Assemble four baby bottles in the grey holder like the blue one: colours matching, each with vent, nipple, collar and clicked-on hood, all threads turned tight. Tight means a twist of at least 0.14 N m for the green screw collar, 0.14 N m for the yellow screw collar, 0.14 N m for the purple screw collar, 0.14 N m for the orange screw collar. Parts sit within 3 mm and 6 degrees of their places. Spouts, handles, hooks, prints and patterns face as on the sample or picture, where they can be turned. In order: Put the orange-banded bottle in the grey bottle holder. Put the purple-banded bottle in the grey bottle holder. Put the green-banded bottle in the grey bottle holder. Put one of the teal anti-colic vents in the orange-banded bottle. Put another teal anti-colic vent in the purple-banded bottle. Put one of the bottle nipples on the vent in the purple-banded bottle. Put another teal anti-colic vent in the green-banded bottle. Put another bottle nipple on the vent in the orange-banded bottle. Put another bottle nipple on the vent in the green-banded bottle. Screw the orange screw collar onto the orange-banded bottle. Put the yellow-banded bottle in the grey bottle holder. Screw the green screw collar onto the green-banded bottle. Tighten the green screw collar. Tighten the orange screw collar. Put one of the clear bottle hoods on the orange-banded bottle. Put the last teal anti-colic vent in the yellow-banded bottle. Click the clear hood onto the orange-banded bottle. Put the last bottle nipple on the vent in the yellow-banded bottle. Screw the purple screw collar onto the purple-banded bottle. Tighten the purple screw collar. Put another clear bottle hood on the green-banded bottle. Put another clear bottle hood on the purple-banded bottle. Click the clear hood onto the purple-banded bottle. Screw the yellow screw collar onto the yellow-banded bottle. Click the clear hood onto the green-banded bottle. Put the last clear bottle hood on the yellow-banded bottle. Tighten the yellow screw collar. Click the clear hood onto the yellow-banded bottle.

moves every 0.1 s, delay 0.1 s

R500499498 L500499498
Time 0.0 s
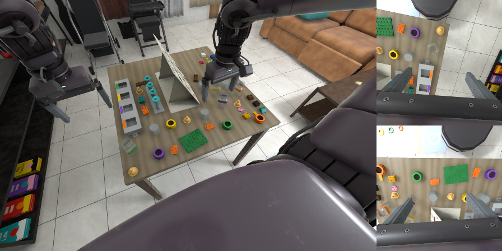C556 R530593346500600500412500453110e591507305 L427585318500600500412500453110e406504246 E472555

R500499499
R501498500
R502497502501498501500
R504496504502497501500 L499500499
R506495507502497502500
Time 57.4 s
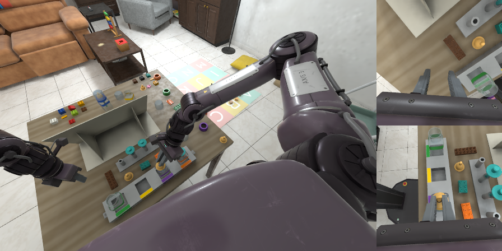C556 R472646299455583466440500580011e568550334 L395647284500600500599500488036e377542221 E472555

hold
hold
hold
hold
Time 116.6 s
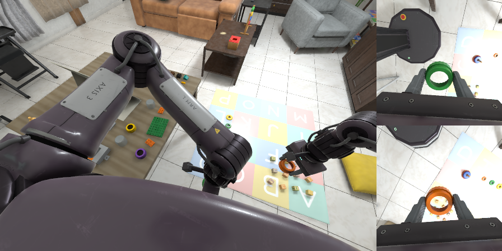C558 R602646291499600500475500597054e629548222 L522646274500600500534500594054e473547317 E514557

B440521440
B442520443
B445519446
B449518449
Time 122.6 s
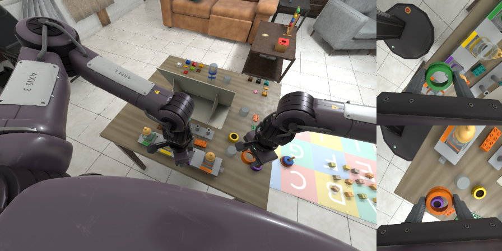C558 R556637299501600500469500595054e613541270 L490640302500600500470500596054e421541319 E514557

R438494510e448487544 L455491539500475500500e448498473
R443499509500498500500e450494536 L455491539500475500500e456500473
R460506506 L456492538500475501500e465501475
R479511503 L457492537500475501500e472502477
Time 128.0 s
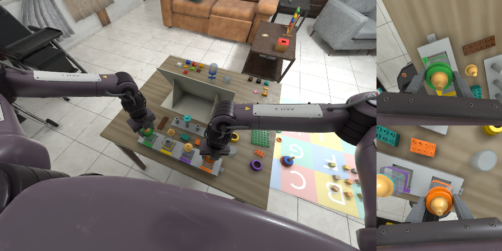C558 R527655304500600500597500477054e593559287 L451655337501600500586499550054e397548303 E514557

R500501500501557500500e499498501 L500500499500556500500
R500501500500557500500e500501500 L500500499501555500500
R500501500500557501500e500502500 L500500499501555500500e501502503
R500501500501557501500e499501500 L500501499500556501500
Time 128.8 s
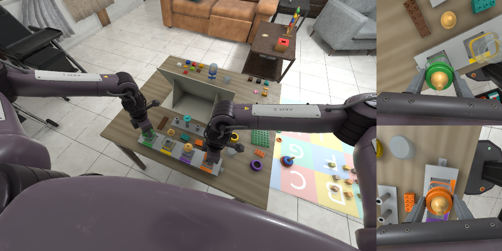C558 R527655304500600499461500408054e592559288 L451655337500600500540500409054e396549303 E514557

R501501501501558500500e500500500 L500501499500556500500
R501501501501556500500e500500500 L500501499500554500500e501503501
R501501500501548500500 L500501499500547500500
R501501500501539500514 L500501499500537500514
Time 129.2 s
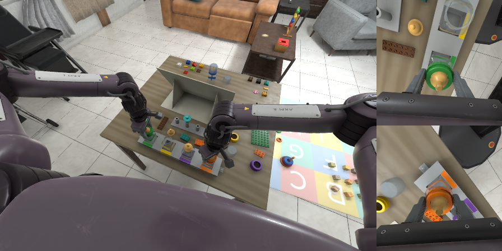C558 R527655304500600500406500465054e593560287 L451656337500600500463500407054e397549303 E514557

R501501500501523500500 L500500499501521500500
L500500499501507500500
L500500499500501500500
hold
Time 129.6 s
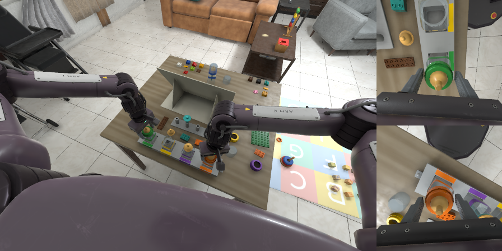C558 R527656304500600500401500484068e594562286 L451656337500600500446500416068e397549303 E514557

L502499499
hold
hold
hold
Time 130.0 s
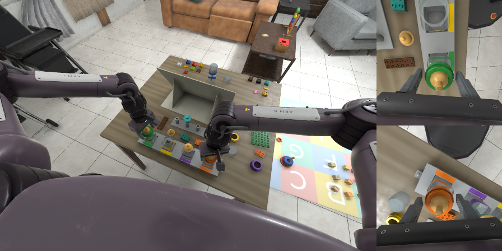C558 R527656304500600500401500484068e594562286 L451656337500600500446500416068e397549303 E514557

hold
R501499498500485500500 L501498499500485500500
R501499497500469500500e497490503 L501497498500469500500
R500499497500457500500 L501497498500458500500
R500499498500450500500 L500498498500451500500
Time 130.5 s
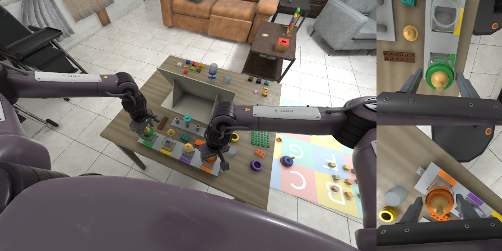C558 R527656303500600500411501454068e593558287 L452655337501600500475500403068e396550302 E514557

R500499499500447500500e495485504 L500499499500448501500
R501500500500446500500 L500500499500447501500
R501500499500445500500 L501499499500446500500
R501499499500446500500 L500499499500446500500e500504500
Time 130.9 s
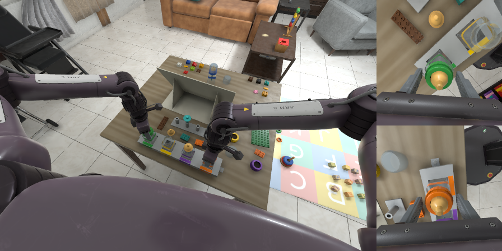C558 R527656304500600500472500404068e591552288 L451655337500600500551500414068e395553302 E514557

R500499499500446500500 L500499498500447500500
R500500498500446500500e490485504 L501499498500447500500
R501500498500446500500 L501499498500447500500
R501499499500445500500 L500499499500446500500e501501501
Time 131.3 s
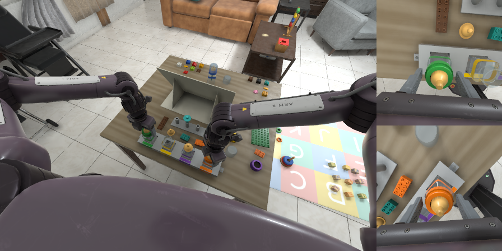C558 R527656303500600500552500414068e588546290 L452655336500600500598499478068e395554301 E514557

R500499499500445500500 L500499499500446500500
R500499499501446500500e490482502 L501499499500447500500
R501499498500446500500 L501500499500447501500
R501499498500446500500 L501499499500447501500
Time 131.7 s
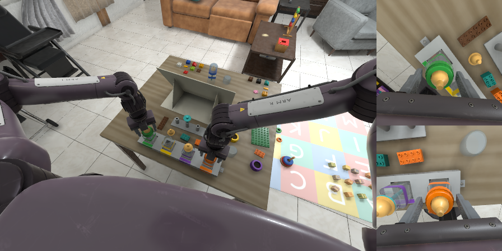C558 R527655303500600500598500481068e583538291 L451655336501600500583499556068e394555300 E514557

R501500499500446500500e488483501 L501499498500447500500
R501500499500446500500 L501499499500446500500
R500499499500446500500e493492501 L500499499500446500500e501502501
R500499498500446500500e499496500 L500499499500447500500
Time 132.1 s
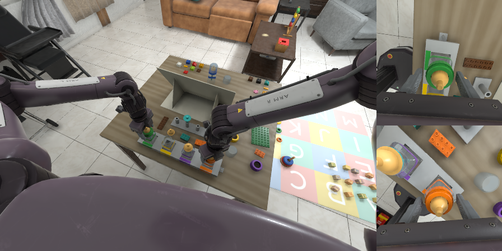C558 R527655303501600500581499559068e578532291 L452655336500600500516500599068e394557300 E514557

R501500499500446500500e501499500 L501500499500447500500
R501500499500446500500e502501500 L501500498500447500500
R501499499500446500500e499499500 L501499499500446500500
R501499499500445500500e500501500 L501499499500446500500
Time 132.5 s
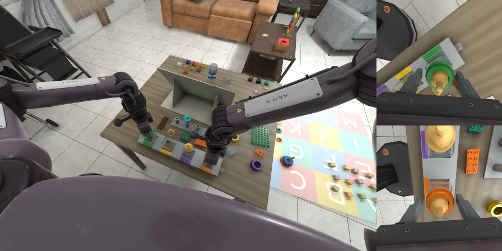C558 R527655303500600500511500599068e578532291 L452655336500600500439500579068e394559299 E514557

R501499499500445500500e500499500 L501498499500447500500
R501500499500447500500e498502501 L501499498499448500500
R501500499500454500500 L501499499500455500500
R501500499500464500483 L501499499500464500483
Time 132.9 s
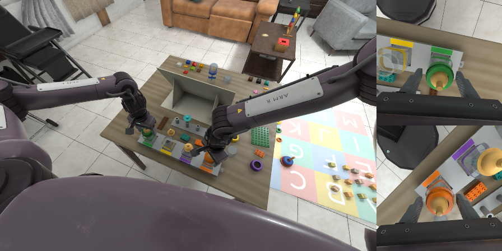C558 R527656303500600500436500577068e577531291 L452655337500600500401500512068e394560299 E514557

R500499499500479500500 L500499499500479500500
hold
hold
hold
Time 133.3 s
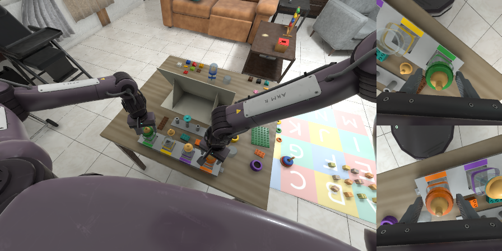C558 R527656303500600500418500558059e576530291 L452655337500600500401500486056e394560299 E514557

hold
hold
R501500499500500500496 L501499499500500500495
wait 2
R501500499501514500500 L501499499500515500500
R501500499501530500500 L501500498500531500500
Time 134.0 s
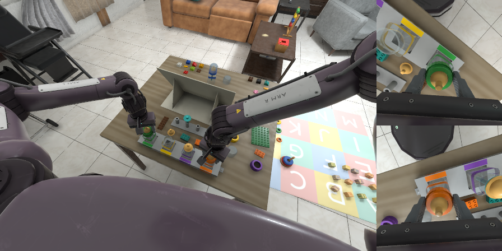C558 R527656303500600500420500560054e577531291 L452655337500600500401500489055e394560299 E514557

R501500499500542500500 L500500498500542500500e502496503
R501500499500548500500 L500500498500550500500
R501500498500551500500 L500500498500553500500
R501500498500552500500 L500500498500554500500
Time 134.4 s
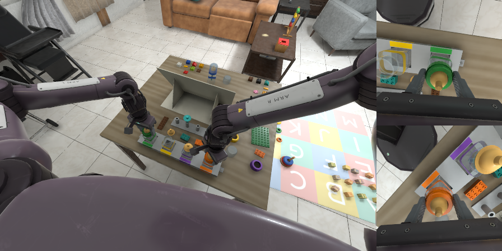C558 R527655303500600500473500596054e582537291 L452655337500600500416500554055e394559299 E514557

R501500498500552500500 L500500498500554500500
R500500498500552500500 L501500498500554500500e503495504
R500500499500553500500 L501500498500554500500
R500500499500552500500 L500500498500554500500
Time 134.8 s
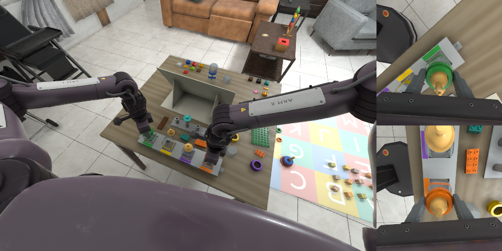C558 R527656303500600500550500587054e587544290 L452655337500600500482500598055e394557300 E514557

R501500499500552500500e507513498 L500500498500554500500
R501500499500552500500 L500500498500554500500
R500500499500552500500 L501500498500554500500
R500500499500552500500 L501500498500554500500e503494504
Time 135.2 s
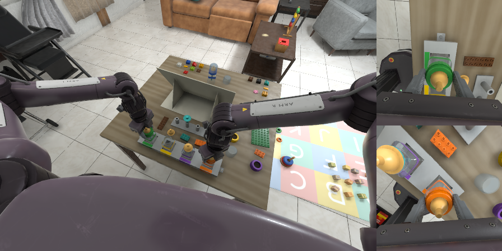C558 R527656303500600500597500525054e590551289 L452655337500600501560499580055e394556300 E514557

R500500499500552500500 L500500498499554500500
R501500498500553500500 L500500498499554500500
R501500498500553500500e504512497 L500500498500554500500
R500500499500552500500 L500500498500554500500
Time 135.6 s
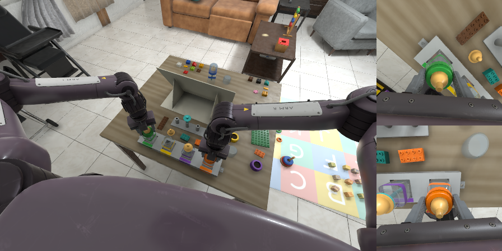C558 R527656303500600500585500448054e593557287 L451655337501600500599499511055e395554301 E514557

R500500499500552500500e502509498 L500500498500554500500
R501500499500552500500e500501500 L500500499500554500500
R501500499500552500500 L501500499500554500500
R500500499500551500500e499498501 L501500499500552500500
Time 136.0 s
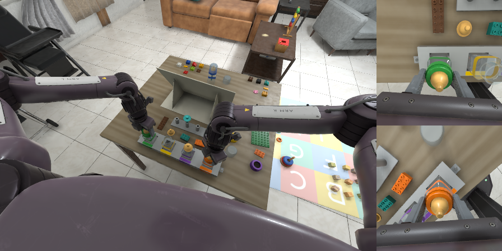C558 R527656304500600500523500403054e593560287 L451656337500600500575500434055e395553302 E514557

R501500499500545500500e497495502 L501500499500546500500
R500500499500536500500 L501500498500537500500
R501500499500522500504 L500500498500521500500
R501500499500508500506
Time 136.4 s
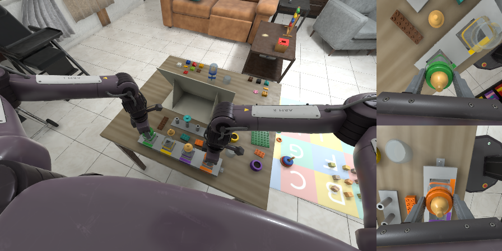C558 R527656304500600500464500407054e593560287 L452656337500600501523501403055e396552302 E514557

hold
hold
hold
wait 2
R501499499501502500518
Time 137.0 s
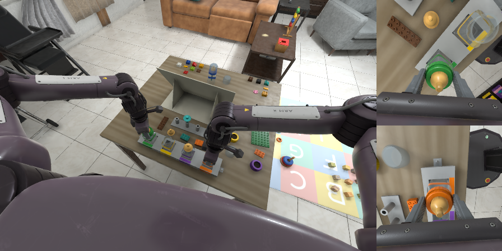C558 R527656304500600500462500407054e593560287 L451656337500600501521501402055e396552302 E514557

hold
R500500499500501500500
R500500499
R501495498500499500500 L501500498499507500500
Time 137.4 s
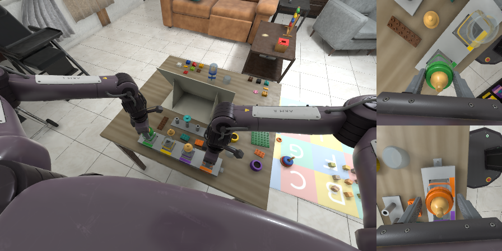C558 R527656304500600500461500408072e593560287 L451656337500600501521501402055e396552302 E514557

R501487498500497500500e501489501 L501500498499519500500e504496504
R500476499500494500500e499475503 L501500498500530500500
R500463499500490500500e499460502 L501500498500539500500
R505462501500489500504e502459498 L500500498500540500500
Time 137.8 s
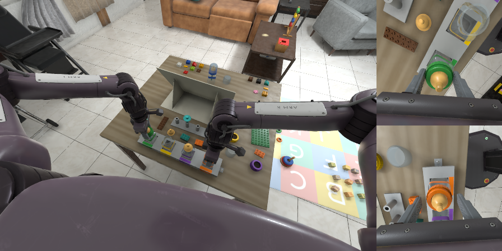C558 R527648303500600500467500406072e593549287 L451655337500600501487501401055e396550303 E514557

R514474505500490500500e509472493 L500499498499536500500
R525494510500490500500e516488490 L500499499499525500500
R536513516500488500500
R542525520500486500500 L501499498500503501500
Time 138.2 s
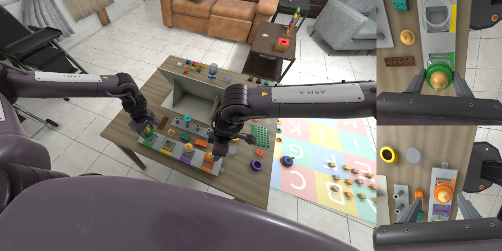C558 R535641307500600500483500401073e599542283 L452656337501600500445501416055e397549303 E514557

R543530519500486500500
R540533517500486500500
R536535516500486500500
R527531512501489500500
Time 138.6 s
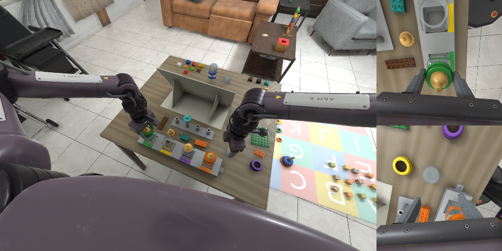C558 R553655316500600499505499400076e605548279 L451656337500600501445501417055e396549303 E514557

R515523506e499508502
R505514501
R501505499
hold
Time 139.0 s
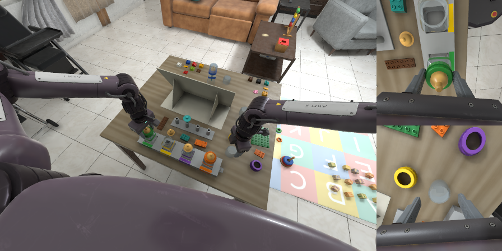C558 R558664319500600500512500401076e604551280 L451656336500600501445501417055e396549303 E514557

hold
R500499499
hold
hold
R500499499
hold
R500499499
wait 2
L500499498499501500517
hold
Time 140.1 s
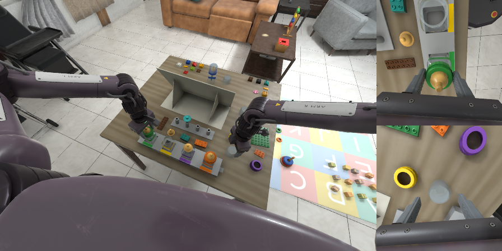C558 R558664319500600500512500401076e604551280 L452656337500600501445501417055e397549303 E514557

hold
hold
hold
L501499499500500500500
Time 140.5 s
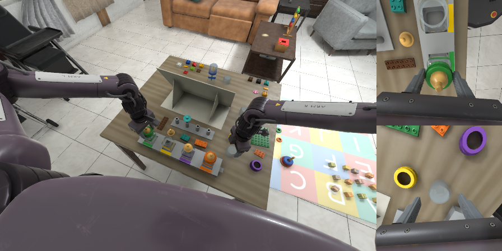C558 R558664319500600500512500401076e604551280 L451656336500600500444500417070e397549303 E514557

L501499500
hold
R500503499 L500494499500498500500
R500509498 L500484499500494500500
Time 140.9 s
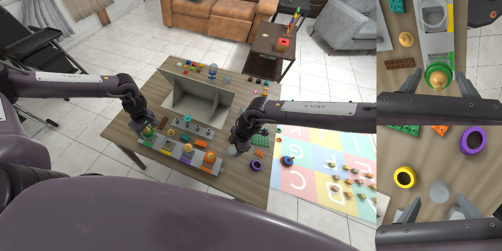C558 R558664319500600500512500401076e604551280 L451656336500600500445500417072e396549303 E514557

R501517498 L501471499500488500464
R501524499e497522501 L502458499500483500500
R501524499e497525500 L513458505500479500500
R501518498 L530471513500477500500
